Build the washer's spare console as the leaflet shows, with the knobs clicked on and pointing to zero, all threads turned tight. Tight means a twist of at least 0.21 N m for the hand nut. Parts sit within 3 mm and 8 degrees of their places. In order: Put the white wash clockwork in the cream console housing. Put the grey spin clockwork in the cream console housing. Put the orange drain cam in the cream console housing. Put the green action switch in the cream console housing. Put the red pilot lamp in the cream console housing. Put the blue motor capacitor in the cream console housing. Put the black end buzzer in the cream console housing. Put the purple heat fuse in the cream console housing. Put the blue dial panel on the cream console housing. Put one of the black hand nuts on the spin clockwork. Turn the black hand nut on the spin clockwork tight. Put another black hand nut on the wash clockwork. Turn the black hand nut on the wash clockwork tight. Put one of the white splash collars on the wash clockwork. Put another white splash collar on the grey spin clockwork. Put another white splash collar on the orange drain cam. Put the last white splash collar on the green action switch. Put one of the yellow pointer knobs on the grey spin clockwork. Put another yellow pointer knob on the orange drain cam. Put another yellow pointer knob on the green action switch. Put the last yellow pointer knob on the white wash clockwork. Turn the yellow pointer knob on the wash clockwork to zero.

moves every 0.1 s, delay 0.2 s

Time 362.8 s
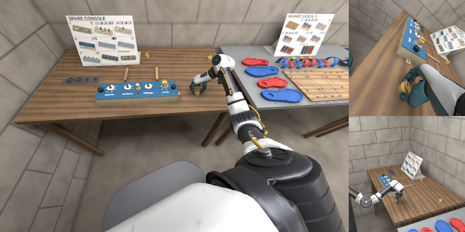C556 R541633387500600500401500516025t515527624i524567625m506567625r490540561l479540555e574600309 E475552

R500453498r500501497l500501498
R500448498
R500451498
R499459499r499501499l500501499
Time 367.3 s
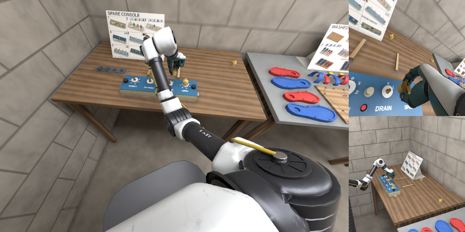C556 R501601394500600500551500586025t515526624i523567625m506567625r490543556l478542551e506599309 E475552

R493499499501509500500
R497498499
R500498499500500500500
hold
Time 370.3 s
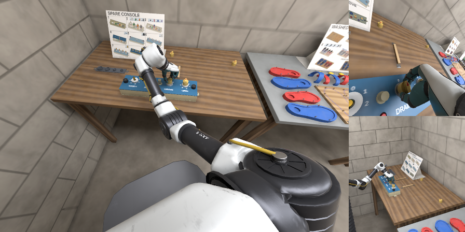C556 R496617395500600500571500570025t515526624i523567625m506567625r490543556l478542551e503600307 E475552

R499505498
R499507498
R499509498
R500511499
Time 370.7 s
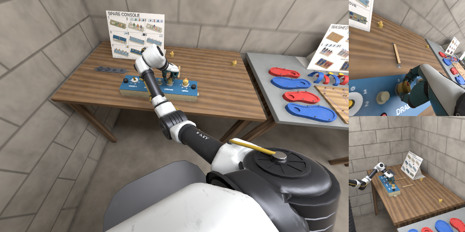C556 R496618395500600501571499570025t515526624i523566625m506567625r490543556l478542551e503600307 E475552

R499513498
R499499499500500500500t503528490i499487496
R499498499499500500500
hold
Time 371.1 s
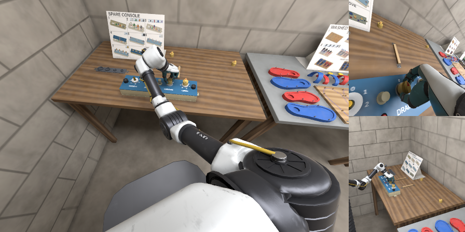C556 R496618396500600502571499570025t515526624i523566625m506566624r490543556l478542551e503600307 E475552

hold
hold
hold
R499498498t503523493i498489497m499490496
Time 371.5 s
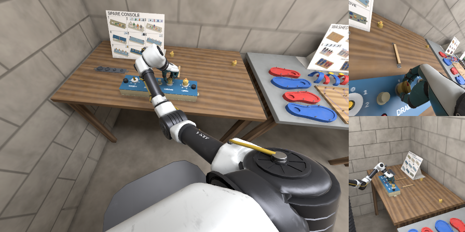C556 R496618395500600501571499570025t515526624i524566625m506566625r490543556l478542551e503600307 E475552

R499497498t501509498i499496499m500496499
Rt500499500i500501500m500501500
Rt500497500i500503500m500503500
Rt500496500i500505500m500505500
Rt500495500i500506500m500506500r500498503l500500502
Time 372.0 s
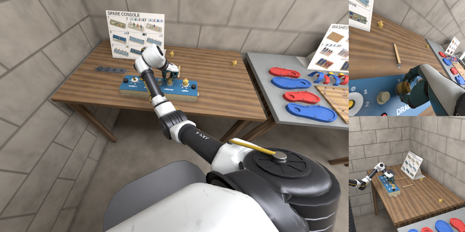C556 R496618395500600501571500570028t515524624i524568625m506568625r490543556l478542551e503600306 E475552

Rr500498506l501498505
Rt500498500m500502500r500498506l501497505
Ri499500500r500500503l501498505
R500491499r500500502l500500503
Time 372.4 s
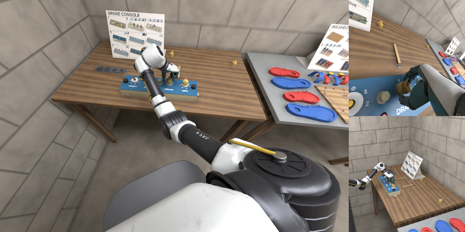C556 R496618395500600501571500570039t515520624i524573625m506574625r490541559l478541553e503600306 E475552

R500479499r500500502l500500502
R502470507t500498500i500503500m500502500r500500502l500500502
R506468519499499500500r500500502
R510476531m500502500r500500502
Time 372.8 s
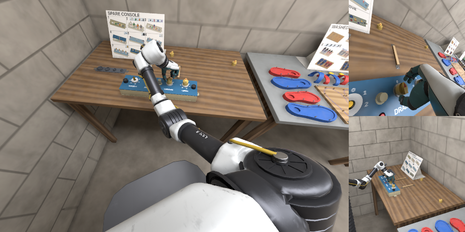C556 R496613395500600501571500570040t515519624i524573625m506574625r490540564l478539558e502598307 E475552

R513487539
R513495539
R511498533
R507498520501499500500
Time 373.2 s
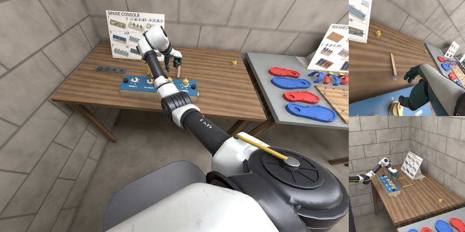C556 R501605409500600499571501571044t514517624i524576625m506576625r490540566l478539560e505586317 E475552

R503498508
hold
hold
hold
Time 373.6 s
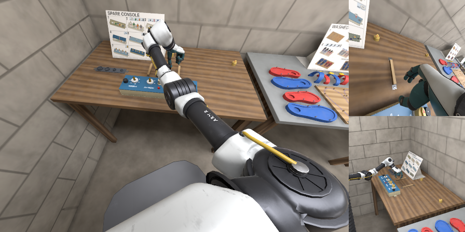C556 R503605417500600499570500571044t514517624i524577625m506576625r490540566l478539560e507575323 E475552

B501498499
B505492494
B512484488
B518475483
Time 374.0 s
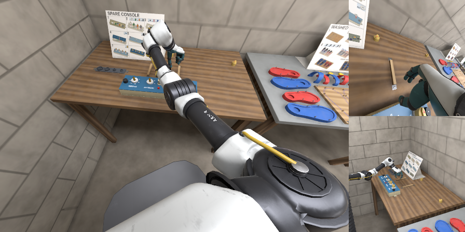C556 R503605417500600500570500571044t514517624i524577625m506576625r490540566l478539560e507575323 E475552

B523466477
B526460472
B530454468
B533449466
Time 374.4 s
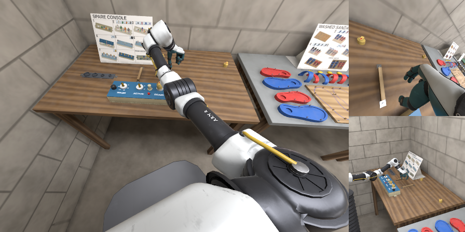C556 R504605417500600500570500571044t514517624i524577625m506576625r490540566l478539560e505575322 E475552

B535446464
B536445462
B537444461
B536445462
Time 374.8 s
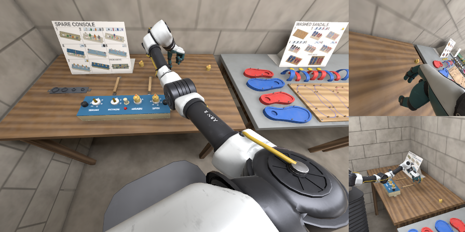C556 R504605417500600500570500571044t514517624i524577625m506576625r490540566l478539560e504575320 E475552

B534448464
B531452467
B529456470
B524464475
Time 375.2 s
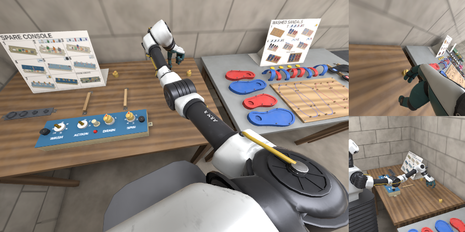C556 R503605416500600500570500571044t514517624i524577625m506576625r490540566l478539560e504575319 E475552

B519472480
B514480485
B508488491
hold
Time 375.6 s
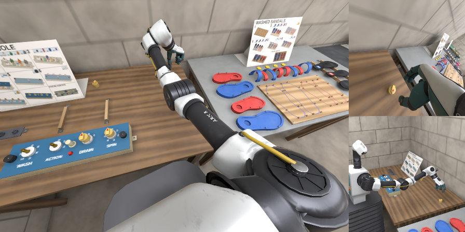C556 R503605416500600499570501571044t514517624i524577625m506576625r490540566l478539560e505576320 E475552

hold
hold
hold
hold
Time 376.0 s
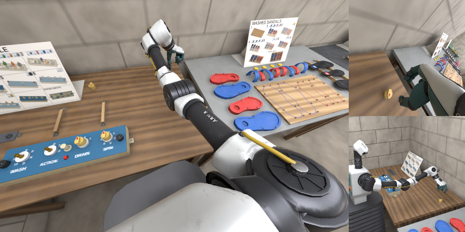C556 R503605416500600500570500571044t514517624i524577625m506576625r490540566l478539560e507576323 E475552

hold
hold
hold
hold
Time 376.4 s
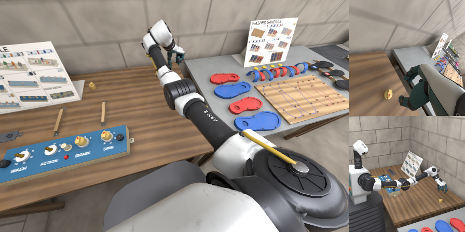C556 R503605417500600500570500571044t514517624i524577625m506576625r490540566l478539560e507575323 E475552

hold
R497510497
R495521495
R494526494
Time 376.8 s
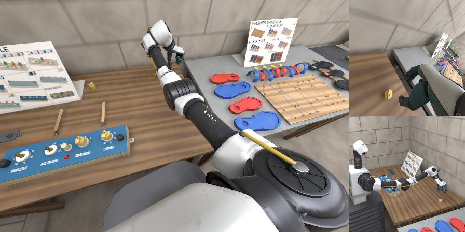C556 R503605417500600500570500571044t514517624i524577625m506576625r490540566l478539560e507575323 E475552

R495521495
R497513496
hold
hold
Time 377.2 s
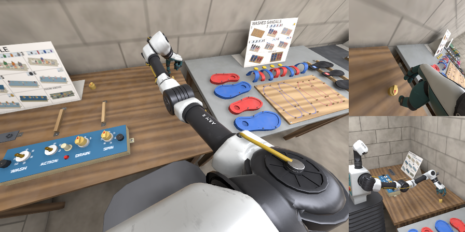C556 R501616415500600500570500571044t514517624i524577625m506576625r490540566l478539560e507580321 E475552

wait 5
R500497498
hold
hold
hold
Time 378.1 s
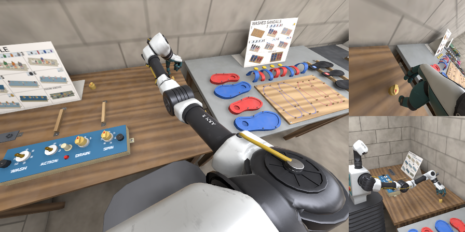C556 R501616415500600500570500571044t514517624i524577625m506576625r490540566l478539560e506581321 E475552

R499511501
R498523502501499500500
R499530501
R499531500t501505500i500495500m500495500
R500526500
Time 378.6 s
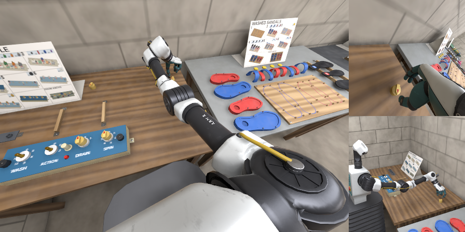C556 R501621416500600500570500572044t514517624i524577625m506576625r490540566l478539560e507581321 E475552

R500520499t500505500i500495500m500495500
R500509498t500504500i500495500m500495500
Rt500503500i500495500m500495500
Rt500503500i500495500m500495500
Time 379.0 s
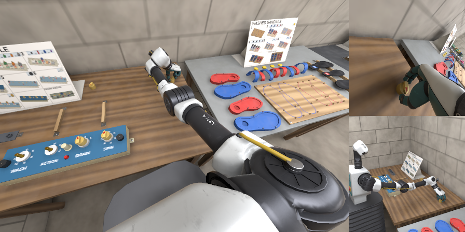C556 R501633417500600500570500572034t515522624i524572625m506571625r490540566l478539560e507581321 E475552

Rt500499500i500498500m500495500
Rt500504499i500498499m500498499
Rt501516496i499493498m500495497r500500498l501500498
Rt502526493i498489497m500491496r500500497
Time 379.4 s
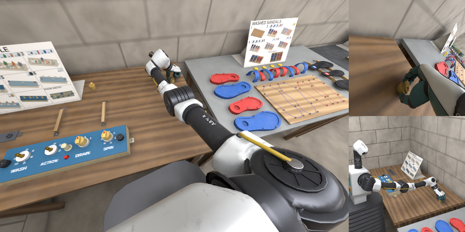C556 R501634417500600500570500572029t515523624i524567626m506566626r490540566l478539560e507581321 E475552

Rr500500497l501500497
Rt502524493i498487497m499489496r500500497
R500492498i498486496m499488495r500500497l500500498
R500481498t502524492r500500497l500500498
